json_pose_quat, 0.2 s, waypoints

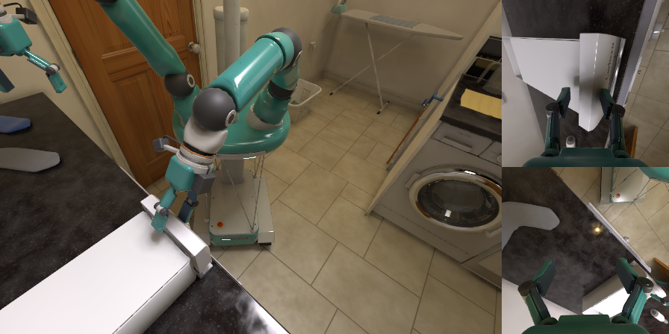R 391 -435 475, 0 0 -100, 0 100 0, 96. L 642 -130 335, 40 -40 -83, -59 58 -56, 51. Camera 888 -11 741, -69 9 -72, 7 100 5
{"right": {"position": [0.391, -0.435, 0.475], "rotation": [0.000, 0.000, -1.000, 0.000], "gripper": 0.096}, "left": {"position": [0.642, -0.130, 0.335], "rotation": [0.111, -0.370, 0.882, -0.271], "gripper": 0.051}}

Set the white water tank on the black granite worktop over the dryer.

{"right": {"position": [0.392, -0.436, 0.475]}, "left": {"position": [0.656, -0.144, 0.335], "rotation": [0.136, -0.361, 0.861, -0.330]}}
